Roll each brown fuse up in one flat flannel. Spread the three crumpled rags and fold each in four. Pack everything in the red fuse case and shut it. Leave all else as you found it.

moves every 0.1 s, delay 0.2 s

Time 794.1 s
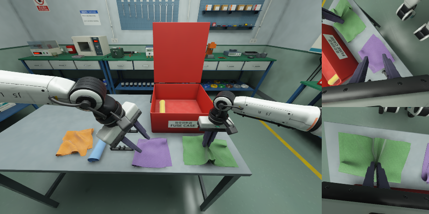C536 R555615329500600500400500505008e610539278 L481588312534593517450533420045e390507276 E500536

R500488499e501492500
R500491500
R500495500
hold
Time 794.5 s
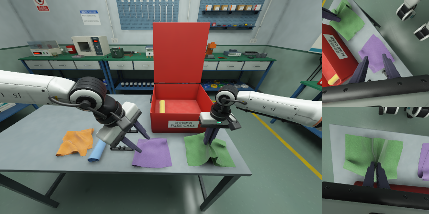C536 R555610329500600500400500505008e610537278 L481589312534593517450533420045e390507276 E500536

hold
hold
R500494499 L497499498501502501503
R500488498 L494498496501504501504
R500483498 L492497495501505501500
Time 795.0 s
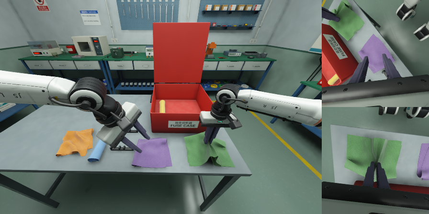C536 R555609329500600500400500505008e610536278 L480589312533593517449533421045e389507275 E500536

R500482498 L491498494501505502506
R500481498 L491498494501505502500
R500480498 L490497494501506502500
R499479498 L489497493501507503500
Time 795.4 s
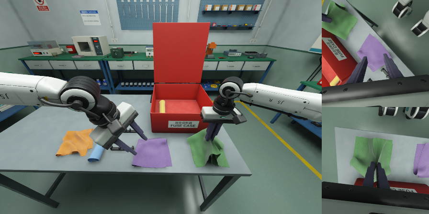C536 R555601328500600500400500505008e611533277 L477587309533593516442533425052e386508273 E500536

R499478498 L489497492501507503504
R500479498 L489497492501507502500
R500479499 L488497492501507502500
R500479500500502500500 L488496492501507503500
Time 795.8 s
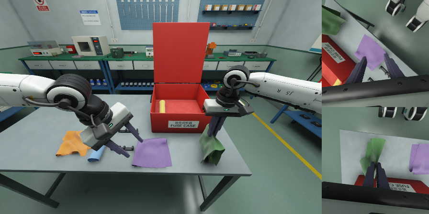C536 R555592327500600500400500505008e611530277 L472586306531594514433532433056e382509269 E500536

R499480501500504500500 L488496492501507503504
R498479501500507500500 L488496492501508503500
R498478501501510501500e498487499 L487496491500508503500
R498478502501513501500 L486497491500508503500
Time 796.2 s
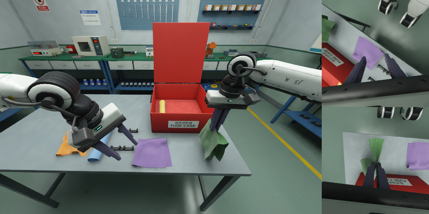C536 R554582327499600500401499512008e610526277 L466584303529595513425531441060e378510265 E500536

R498478502501516502500 L487497491501508503504
R496478503501517502500 L487496491501508502500
R497479503501518502500 L486496491501508502503
R496479503501518502500 L486496492501509503500e493500489
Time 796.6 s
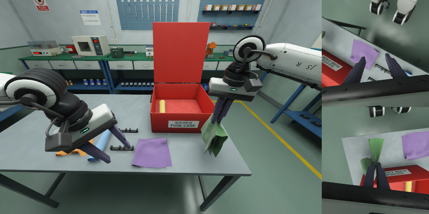C536 R553572328497600502406497534008e609521277 L460582299527596511417528452064e374512260 E500536

R496480503500518502500 L487496492500509503500
R497481504500518502500 L488496491500508503500
R497483504501517502500 L487497491501507502504
R497483504501516501500 L487497491501508502500
